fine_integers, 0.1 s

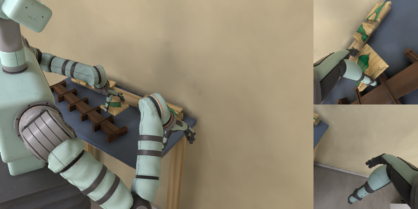R 423 -197 254, 0 0 -100, 100 0 0, 81, tips 13 -10 103, 18 89 104, 3 90 105. L 375 295 73, -16 -8 -98, -90 -40 18, 81, tips 11 -14 107, 18 -113 87, 3 -113 90. Base. Camera -72 -993 1081, 38 72 -59, 90 -44 4
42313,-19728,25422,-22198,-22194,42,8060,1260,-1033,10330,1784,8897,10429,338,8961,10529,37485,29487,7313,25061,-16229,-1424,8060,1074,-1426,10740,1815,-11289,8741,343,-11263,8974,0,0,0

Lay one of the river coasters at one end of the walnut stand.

42309,-19724,25424,-22198,-22197,12,8060,1258,-1031,10331,1784,8896,10429,337,8961,10529,34520,25392,7152,24491,-17019,-1564,7134,1149,-2320,10731,1796,-10882,9013,338,-11102,9091,-22,5,-1
